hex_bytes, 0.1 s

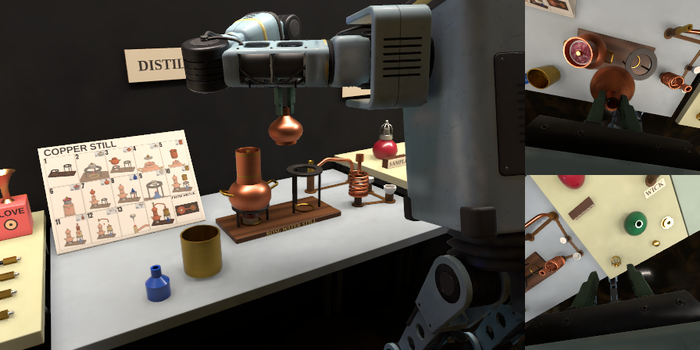R 610 131 1299, 0 100 0, 99 0 13, 50. L 56 171 1079, 0 100 0, 89 0 46, 24. Base. Camera 1257, -1 31 95, 100 4 0

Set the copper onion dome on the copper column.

8008008008008008008B38846F87CE800800800FFF800800800
